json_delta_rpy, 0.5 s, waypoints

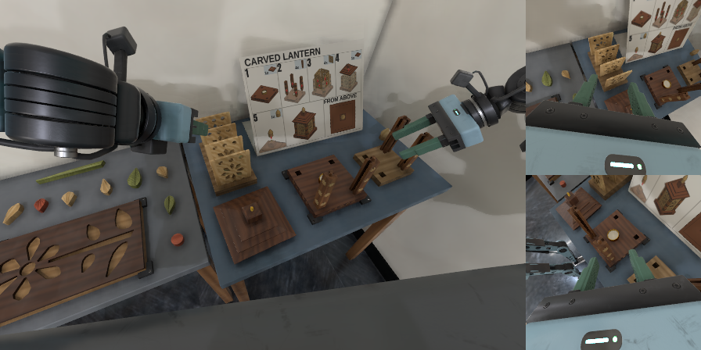R 496 -379 193, 16 68 -71, 97 -24 0, 55. L 489 91 296, 68 -22 -70, -31 -95 -1, 55. Base. Head -7 52. Camera 167 -9 550, 61 -7 -79, -12 -99 0

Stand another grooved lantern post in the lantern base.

{"right": {"position": {"x": 11.8, "y": -73.9, "z": 3.8}, "rotation": {"roll": 0.6, "pitch": -0.4, "yaw": -33.7}}, "left": {"position": {"x": -0.1, "y": -0.1, "z": 0.0}}}
